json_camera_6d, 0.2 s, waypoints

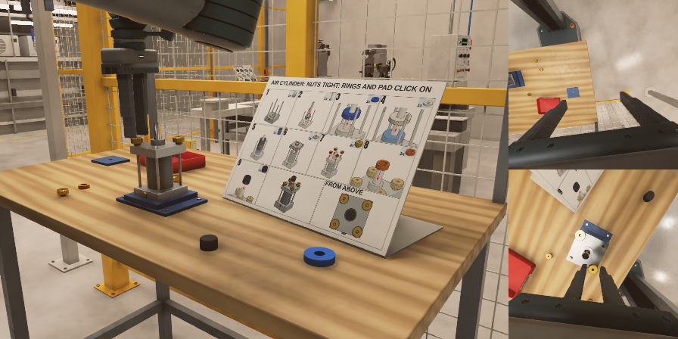R -249 -82 910, 1 97 24, -35 23 -91, 31. L -639 -475 1271, 1 97 24, -79 -14 60, 128. Base. Camera 1140, -1 -97 -24
{"right": {"position": [-0.249, -0.082, 0.910], "rotation": [0.936, 0.078, -0.343, -0.352, 0.230, -0.908], "gripper": 0.031}, "left": {"position": [-0.639, -0.475, 1.271], "rotation": [-0.619, 0.193, -0.761, -0.785, -0.143, 0.602], "gripper": 0.128}, "base": [0.000, 0.000, 0.000]}

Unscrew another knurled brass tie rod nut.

{"right": {"position": [-0.249, -0.068, 0.913], "rotation": [0.892, 0.102, -0.440, -0.452, 0.218, -0.865], "gripper": 0.031}, "left": {"position": [-0.639, -0.475, 1.271], "rotation": [-0.618, 0.195, -0.761, -0.786, -0.143, 0.602], "gripper": 0.128}, "base": [0.000, 0.000, 0.000]}
